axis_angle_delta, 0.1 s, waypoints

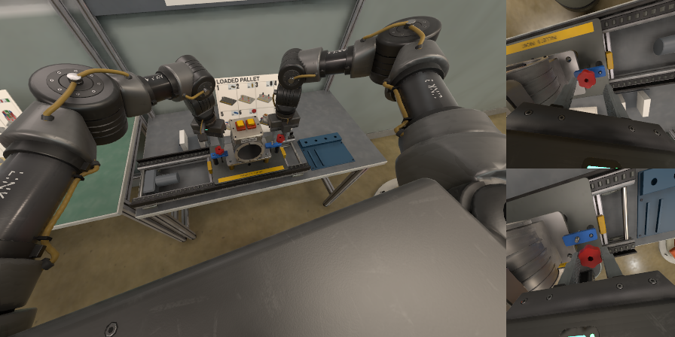R 541 -296 205, 0 -1 -100, -12 -99 1, 39. L 592 -30 216, 0 -5 -100, 53 85 -4, 50. Base. Camera 116 -23 739, 51 -18 -84, -34 -94 0

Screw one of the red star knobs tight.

right position: 0.1 0.8 0.0; rotation: 0.79 -0.26 -0.55 0.2; gripper: 0.0
left position: -0.1 -0.5 -0.5; rotation: -0.61 0.17 0.77 1.4
base: 0.0 0.0 0.0
